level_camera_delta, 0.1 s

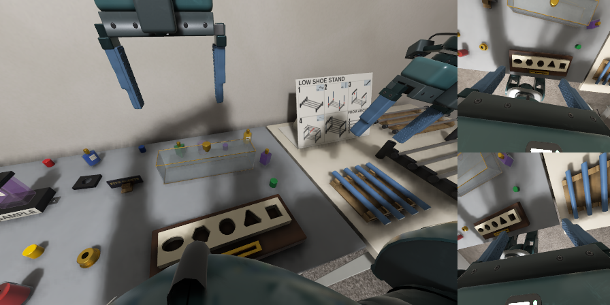R 309 172 258, -24 97 4, 97 23 12, 110. L -75 87 230, 0 100 0, 98 0 18, 110. Base. Camera 460, 0 66 75, 100 0 0

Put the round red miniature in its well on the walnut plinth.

R507522510501497508500 L500500500
